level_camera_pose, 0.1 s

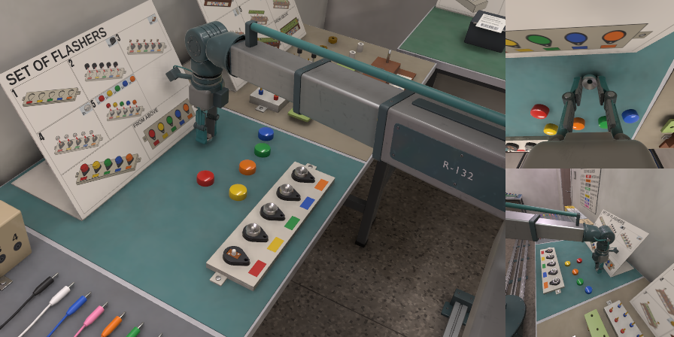R -58 749 1036, 0 100 0, 51 0 86, 26. Camera 771, 4 63 77, 100 -6 0
R486687509500600500551500586026

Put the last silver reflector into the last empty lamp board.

R486679505500600500551500586016
